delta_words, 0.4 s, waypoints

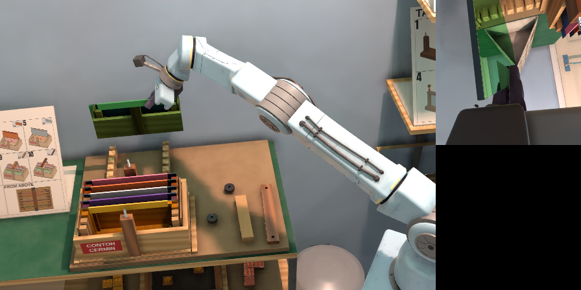R -246 953 1269, -67 74 -3, 7 2 -100, 2. Base. Camera 1218, -4 66 75, 100 7 0

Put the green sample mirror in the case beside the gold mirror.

R right 4 up 44 near 74 tipaway 1 cw 1 close 2 B500500500
